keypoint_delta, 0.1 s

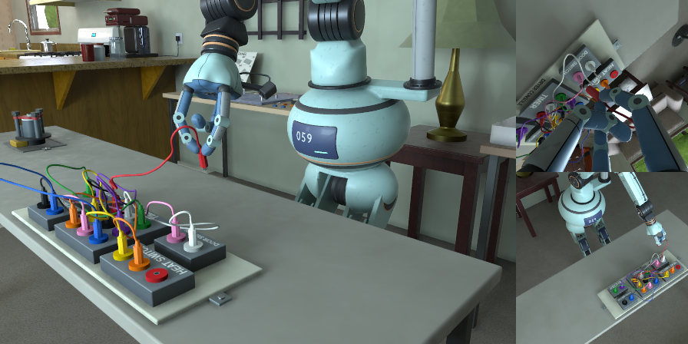R -90 167 703, -17 89 -42, -37 -45 -81, 14, tips 0 28 102, 9 -1 143, -8 2 142. Base. Camera 1068, 0 28 96, 100 1 0

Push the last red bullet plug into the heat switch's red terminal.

R497516463486491480478478480t500500500i484499492m520496486 B500500500
